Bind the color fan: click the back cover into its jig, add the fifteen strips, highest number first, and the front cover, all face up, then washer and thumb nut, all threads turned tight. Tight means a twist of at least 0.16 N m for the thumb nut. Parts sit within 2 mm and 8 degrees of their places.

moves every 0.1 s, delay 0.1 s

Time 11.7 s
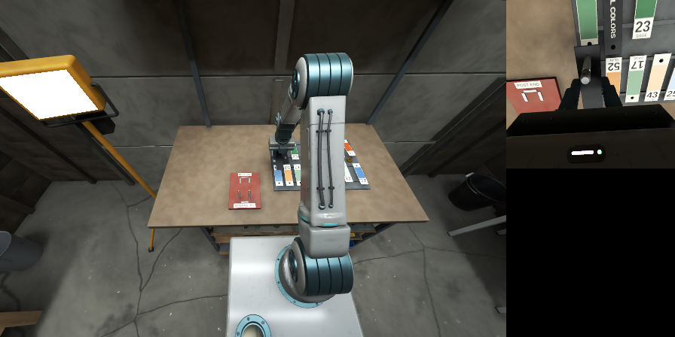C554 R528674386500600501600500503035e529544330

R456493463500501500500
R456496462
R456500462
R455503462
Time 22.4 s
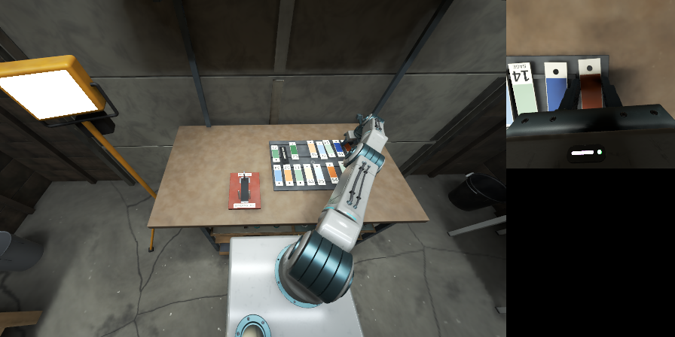C554 R637696432497595532600500509035e591620342

R500493499
R499485499
R494475497
R486470494
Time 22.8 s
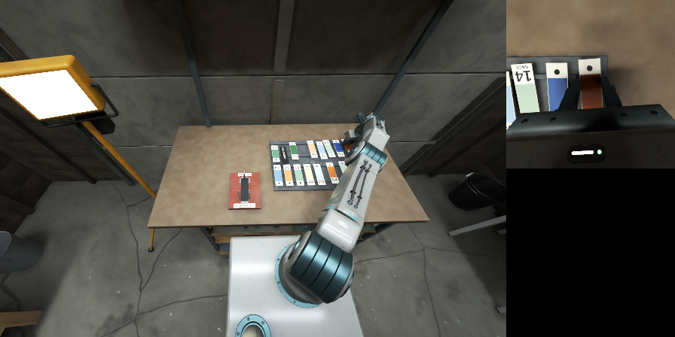C554 R636692432497595532600500509034e592611341

R474473488
R463483483500501501500
R454490478
R448493475
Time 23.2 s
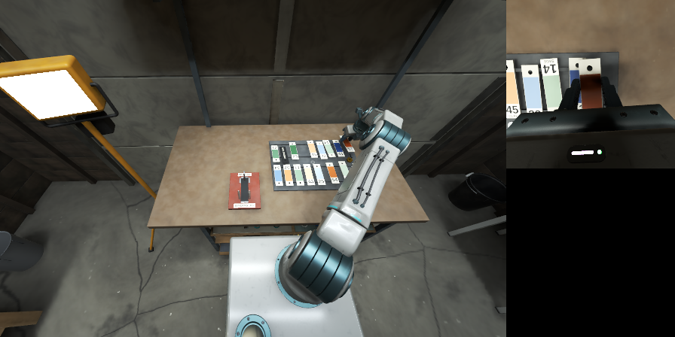C554 R625683427497594533600500508034e591584337

R444493474499500501500
R443494473499501502500
R444493473
R444494473
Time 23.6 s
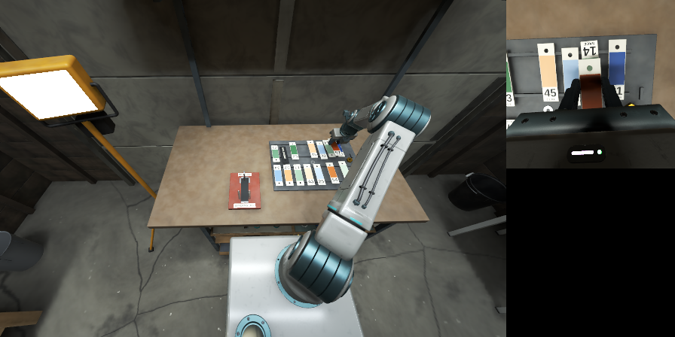C554 R604680417496594533600501507034e582566333

R444493473499500501500
R444494474499501501500
R444493474499501501500
R444493474499501501500
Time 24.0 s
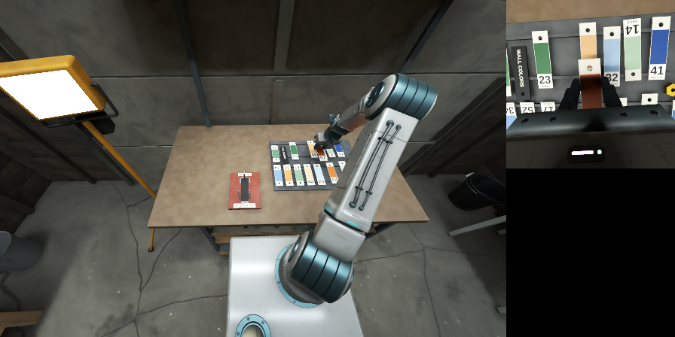C554 R581677406496594533600502506034e570553330

R445493474
R445493474499501501500
R445493474
R445492474500501501500
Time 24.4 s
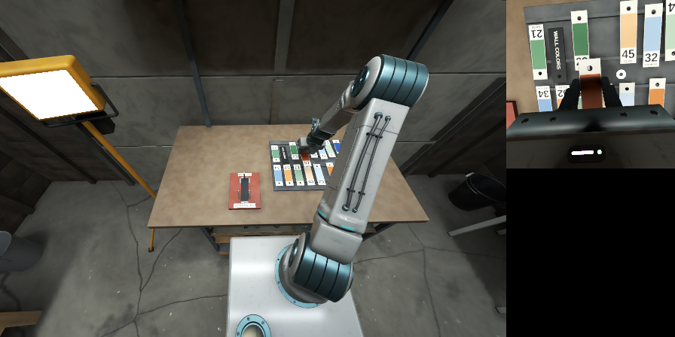C554 R559674396495595532600503504034e556544327

R444492474
R444493474500501501500
R444493474
R445493473499501501500
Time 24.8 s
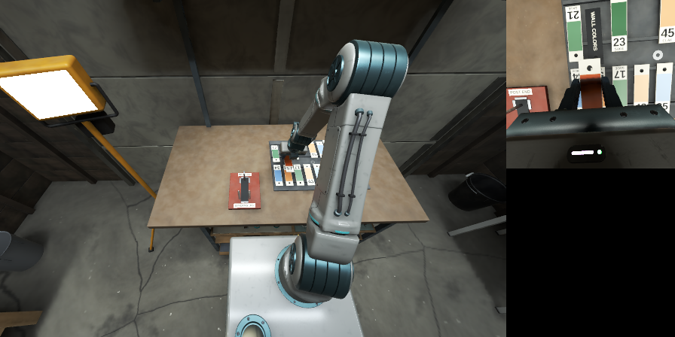C554 R537671386495594532600504503034e540538323

R445494473
R445498473499500502500
R444501474500500501500
R444504474500501501500
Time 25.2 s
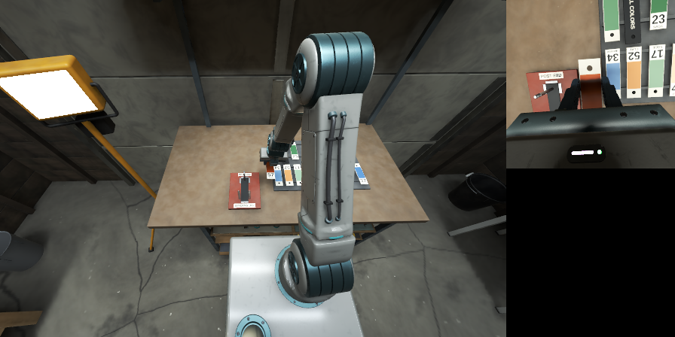C554 R515669375494595532600506502034e523534317

R448505476500501501500
R457505479
R469504485
R479502490
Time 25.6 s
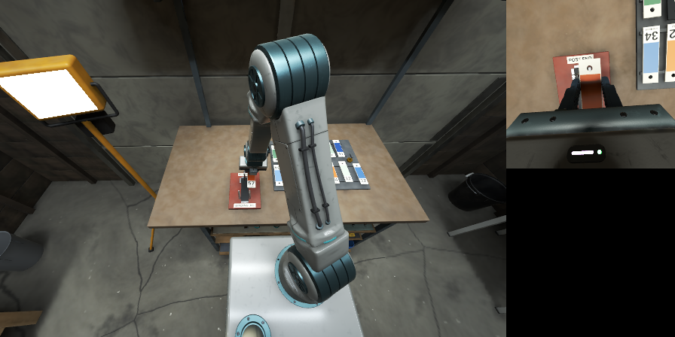C554 R495671366493594532600507501034e508535312

R488501495
hold
hold
R500500500
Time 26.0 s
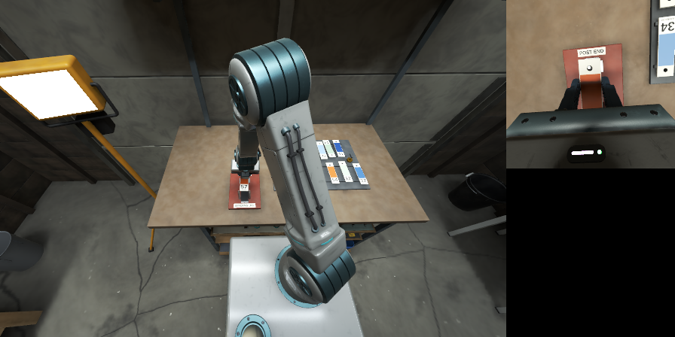C554 R491672364493594532600507501034e505535311

hold
hold
R499500500
R499501501500499500500
R499503501
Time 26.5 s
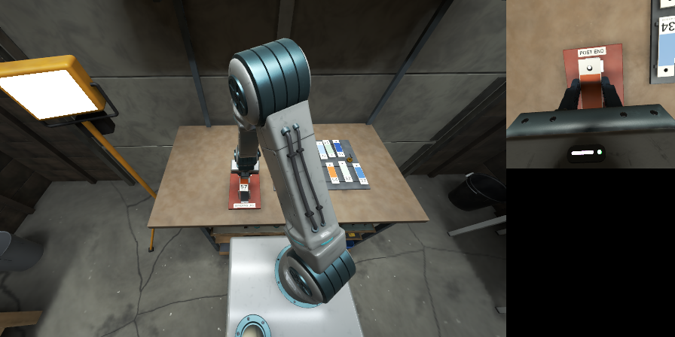C554 R491672365493594532600507502034e505535311

R500504501500499500500
R500504501
R500506500
R500510500
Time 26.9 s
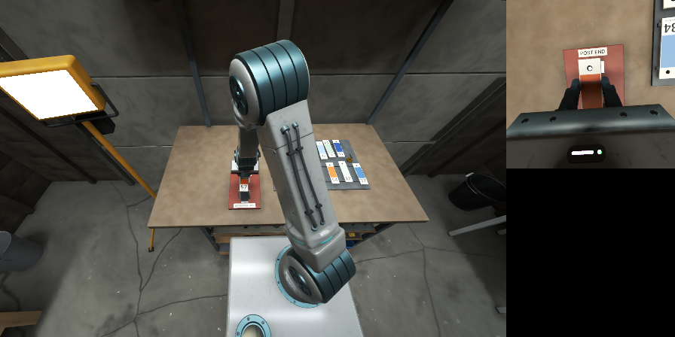C554 R490674365493594532600507503034e505537313

R500513500
R500512501
R500510500
R501506500
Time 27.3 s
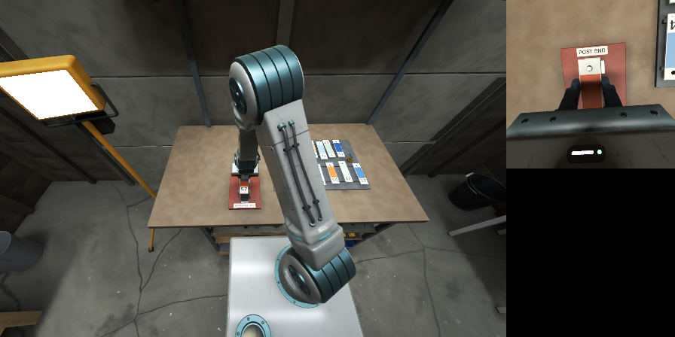C554 R490678365493595532600507503034e505540317

R500503500
hold
hold
hold
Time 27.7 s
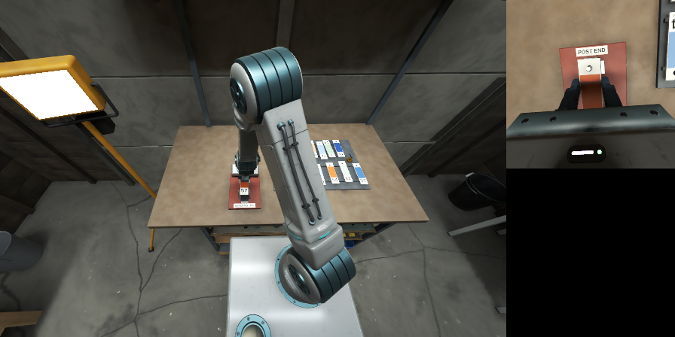C554 R490679365493594532600507503034e504540318

hold
R499501499
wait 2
R499502498
R499502497
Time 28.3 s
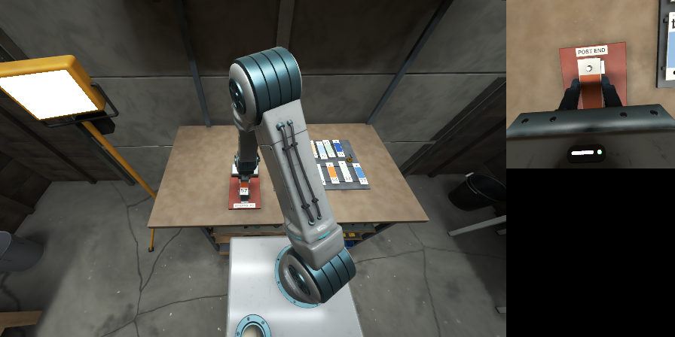C554 R490679365493594532600507502034e504540318

hold
hold
R500502500493499501500
R501506501487499501500
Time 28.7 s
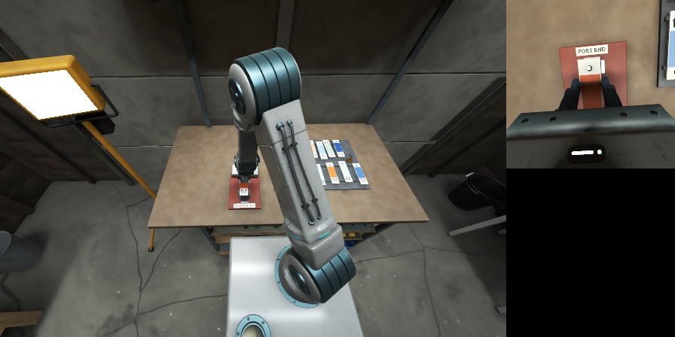C554 R490679364493594532600507502034e505541318

R501513502489499501500
R500518502496500500500
R500522501
R500522501
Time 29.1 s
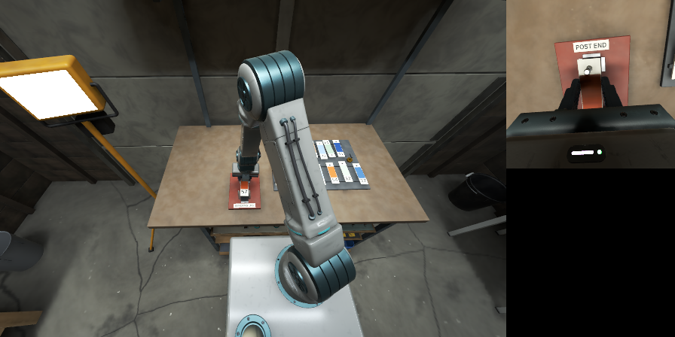C554 R490685365492598520600508502034e506546325

R500521500503500497500
R500517500506500495500
R499512500506500495500
R500507500504500496500
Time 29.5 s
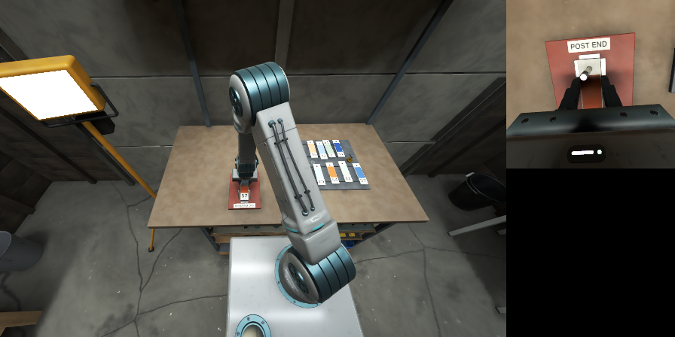C554 R491693365496597525600503503035e499551327

hold
hold
hold
R500500500500500500510
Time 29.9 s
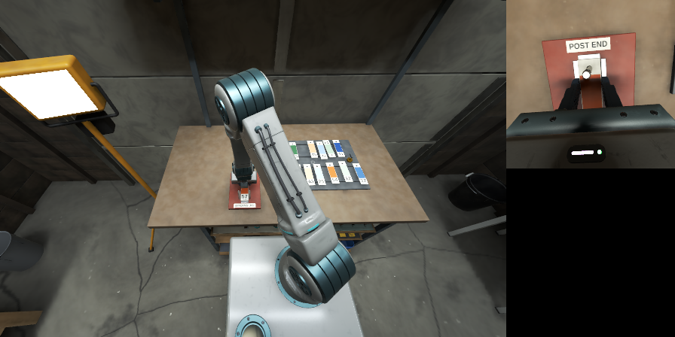C554 R490694365499596527600500503035e496552326

hold
hold
R500500500
R500499500
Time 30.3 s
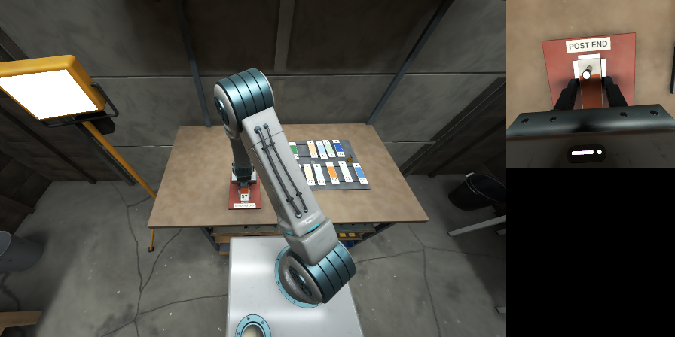C554 R490694365499596527600500503045e495552326

R500493499
R500485500
R500473500
R502464500
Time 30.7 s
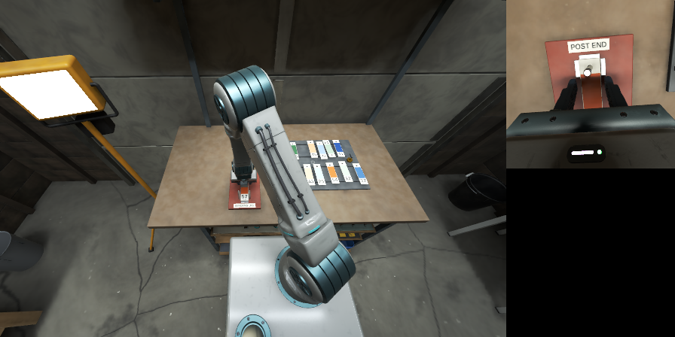C554 R490688365499596527600500503045e496548321

R508457501499500500500
R519457503498500500500
R535470507497500500500
R548485510496500500500
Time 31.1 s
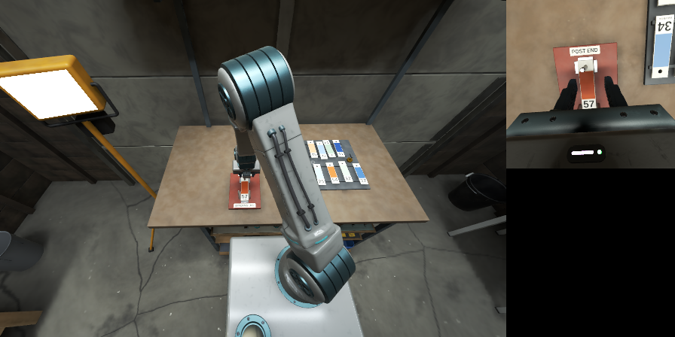C554 R497673366499597525600501503045e504537312

R555497511496500500500
R556500511496500500500
R556503511496500499500
R556505512496501499500
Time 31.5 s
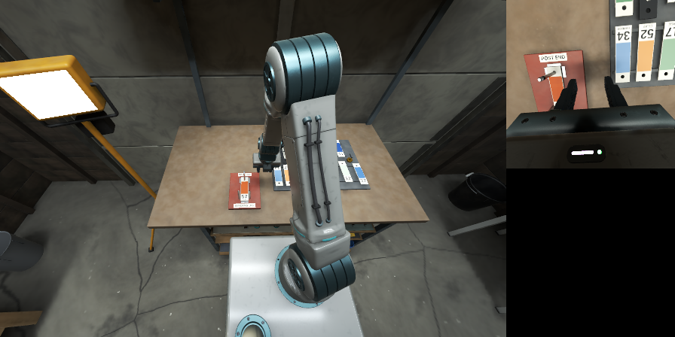C554 R517672370499598520600501503045e518535317

R555508512496501499500e534508517
R555508510496500500500e534509516
R555508511496500500500
R556508511497500500500
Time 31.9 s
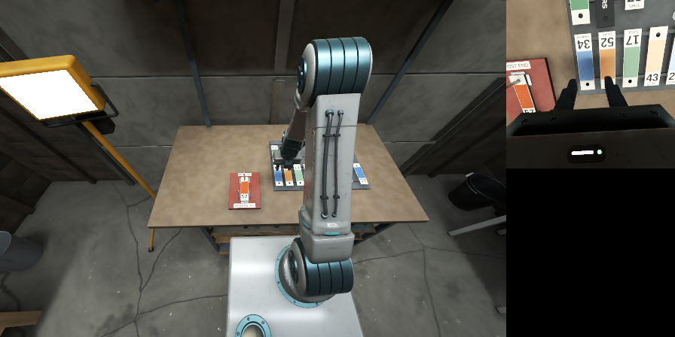C554 R542675374499599514600501502045e535539325

R556508511496500499500
R555508510496500499500
R554508511496500499500
R555508511496501500500
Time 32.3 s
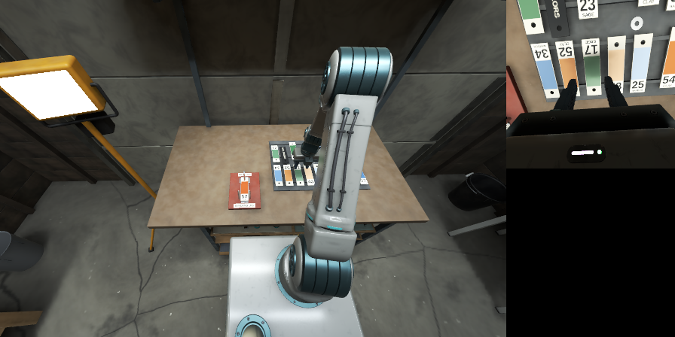C554 R564679378500600508600500502045e548545330

R556508511496501500500
R555508511497500500500
R554511510497500499500
R553513510496500499500
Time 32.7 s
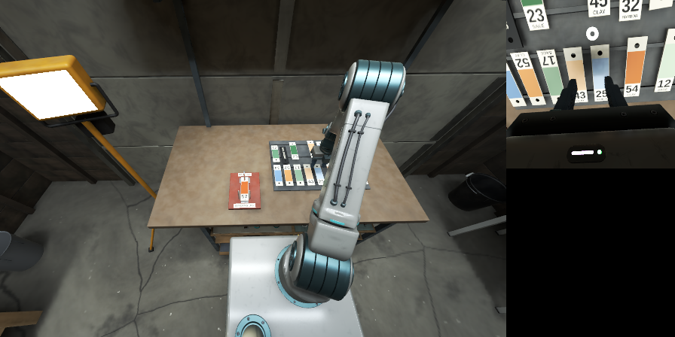C554 R586682383500600503600500502045e561553334

R546515509
R537514508498500500500
R525510505
R516506503
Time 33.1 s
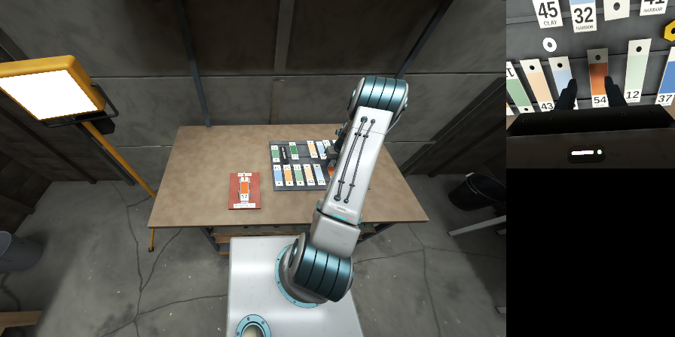C554 R601688385500600499600500502045e569562338

R508503502
hold
hold
hold
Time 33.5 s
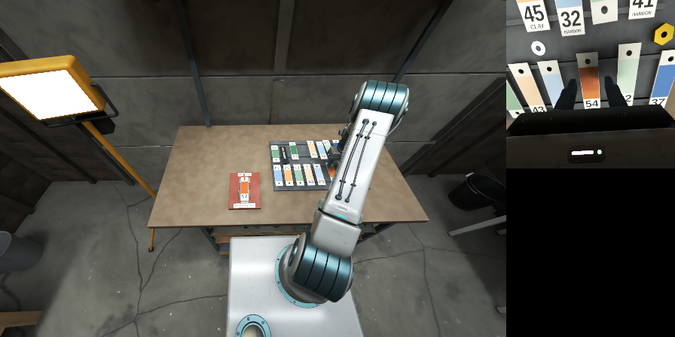C554 R604689386500600500600500502045e571563338

hold
R499505507
R498511515
R497515518
R498513516
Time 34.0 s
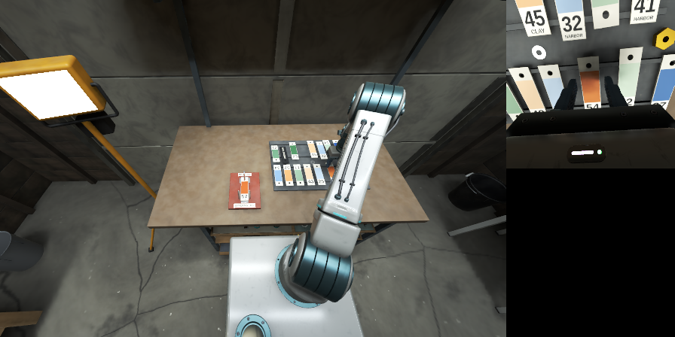C554 R603691390500600499600500502045e570568341

R500510509
R501508504
hold
R500501501
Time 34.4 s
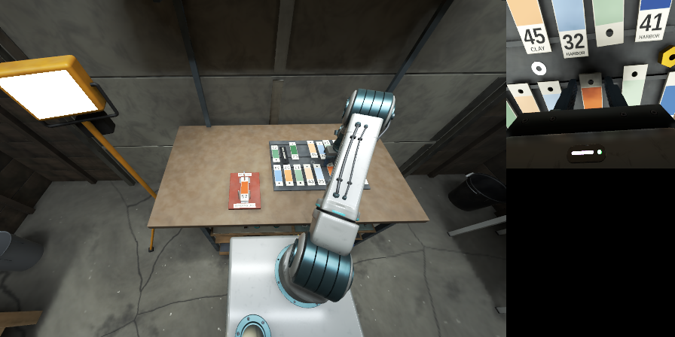C554 R603695393500600500600500502045e571571343

hold
hold
hold
R500500499500500500485
hold
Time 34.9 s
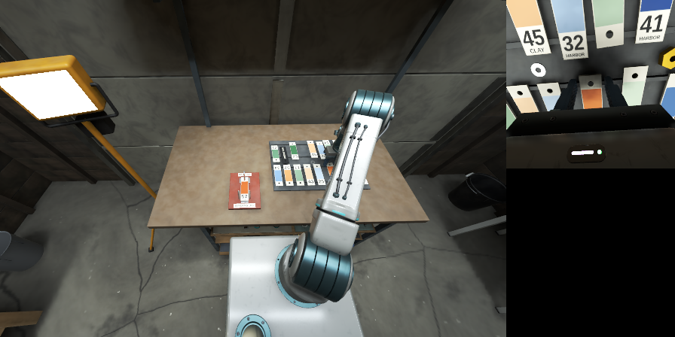C554 R603695393500600500600500502045e571571343

hold
hold
R500496500
R500490500500500500494
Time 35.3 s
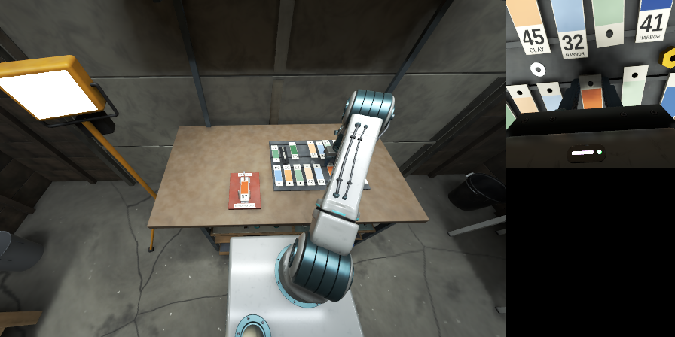C554 R603695393500600500600500502035e571571343

R496480499
R490471497
R478470495499500500500
R462477491499500501500
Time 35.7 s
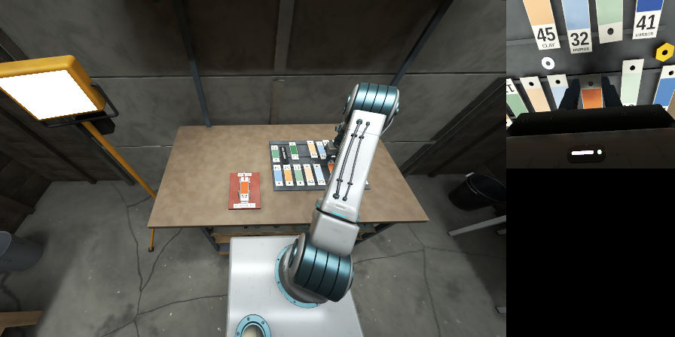C554 R599685392500600500600500502035e567563340

R449485488498500501500
R445488486
R444490486499500501500e466480493
R445491487499500502500
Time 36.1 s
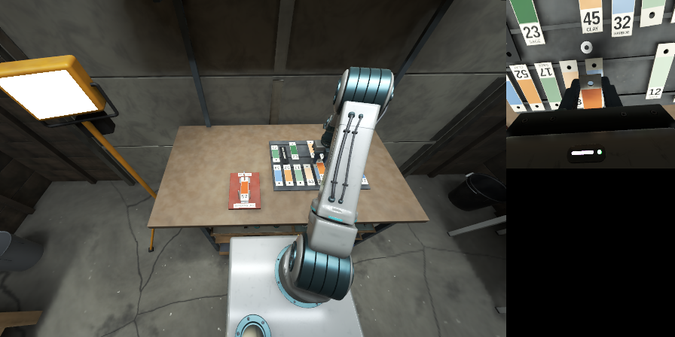C554 R578680387499600498600501502035e554553337

R445491486
R446490486498500501500
R445491486
R445491486498500501500
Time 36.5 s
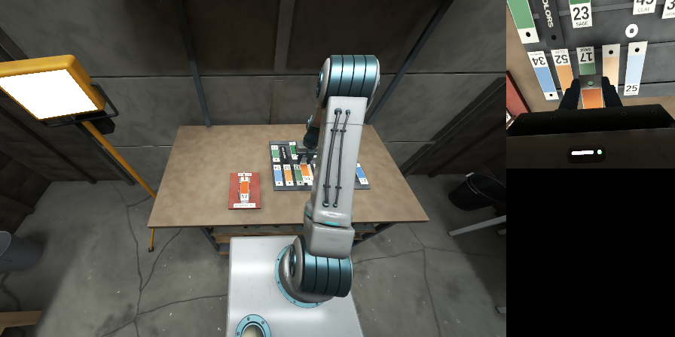C554 R556676382498600496600502501035e542547333

R445491486499500502500
R446490486499500502500
R446491487
R445491487499499501500
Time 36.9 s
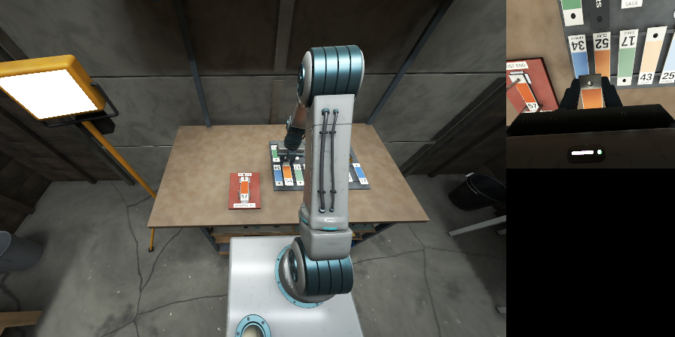C554 R534672377496600495600504501035e531542328

R444493486
R444496486498500502500
R444501486
R445504487
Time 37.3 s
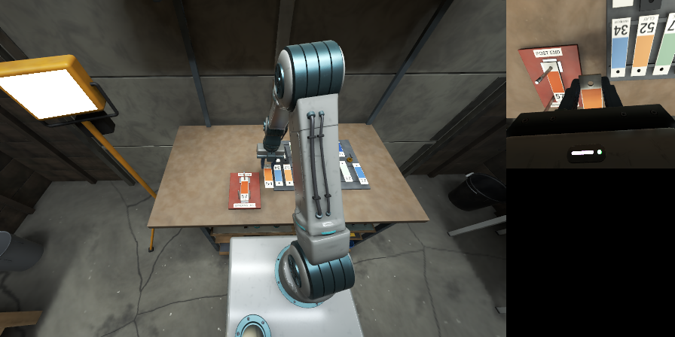C554 R512671371494600494600506502035e520540324

R449505487499500501500
R456504489
R467503492
R478502494
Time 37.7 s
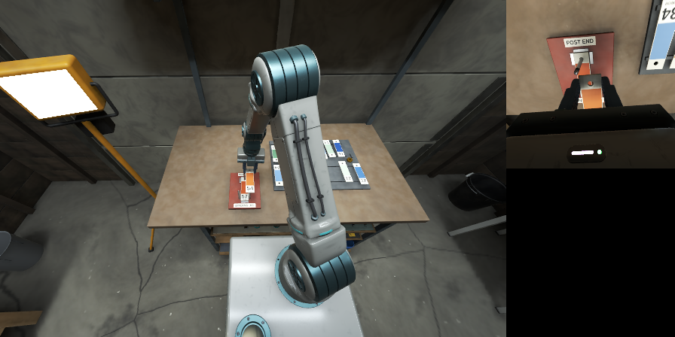C554 R494672367494600493600506502035e511541322

R487501496
hold
hold
hold
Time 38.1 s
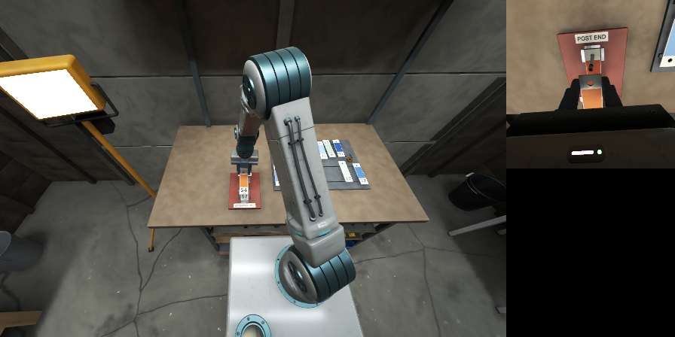C554 R490673366494600493600507501035e509542322

hold
R500501507
R500502512
R501503513
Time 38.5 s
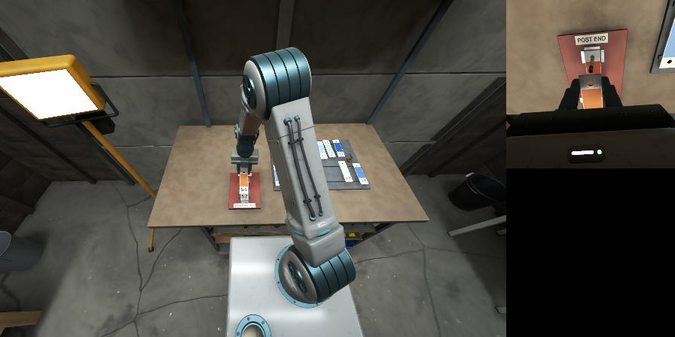C554 R490673368493600493600507501035e509543323

R501504508
R500504504
R499506501
R500510500
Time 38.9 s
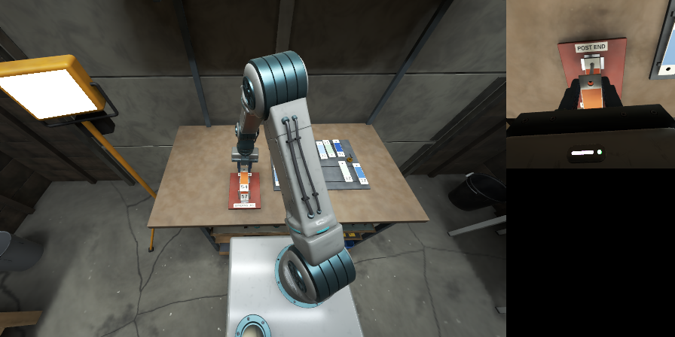C554 R490675371493600493600507501035e509545325

R500515500
R500521500
R500525500
R501528500
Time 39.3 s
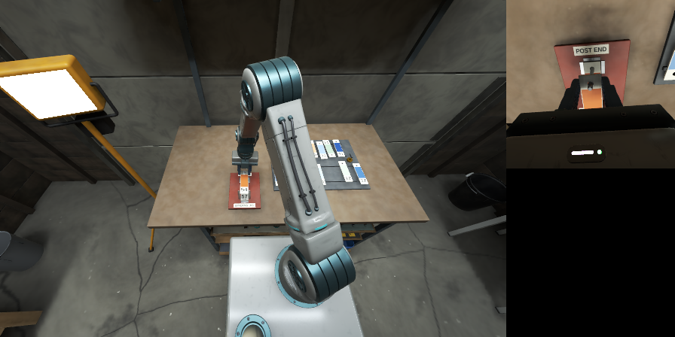C554 R490683371494600493600507502035e508549330

R500527500501501500500
R500523500503500498500
R500517500506500495500
R500511500506500495500
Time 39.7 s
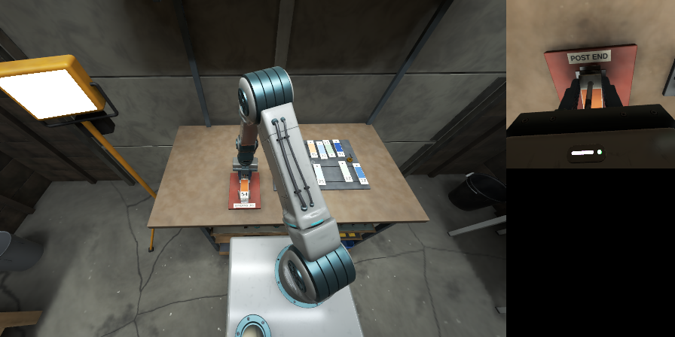C554 R490692370496600496600504501035e504555333

R500506500504500496500
hold
hold
hold
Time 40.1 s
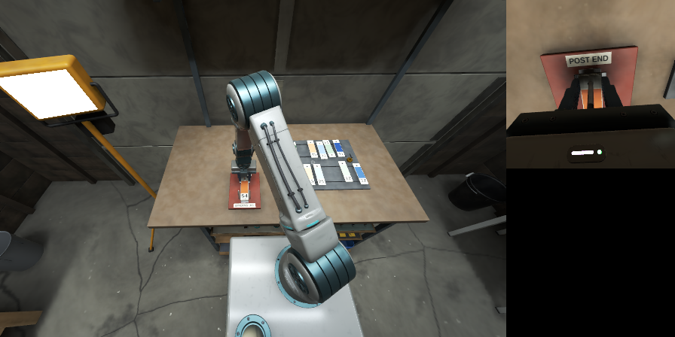C554 R490694371500600500600500502035e500556332

R500501499500500500510
R500501499500500500508
hold
hold
R500496501
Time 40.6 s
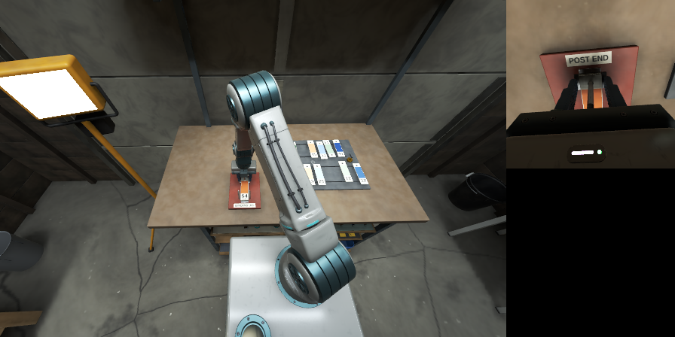C554 R490694370500600500600500502043e500556332

R500490503
R500482504
R500475505
R500471507e501484486
